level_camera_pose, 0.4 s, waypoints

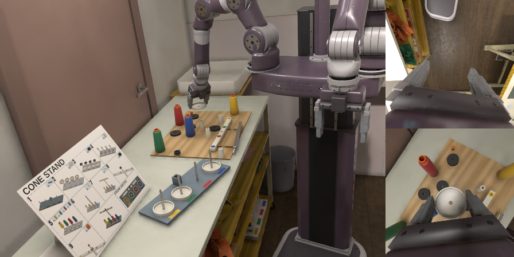R -61 641 1673, -18 87 46, 92 -1 38, 74. L 316 449 833, 0 100 0, 85 0 -53, 94. Base. Camera 795, -6 42 91, 99 13 0
R485660668482587546592499538074 L579612458500600500585500447094 B500500500

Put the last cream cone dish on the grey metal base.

R470660633474587542584499554072
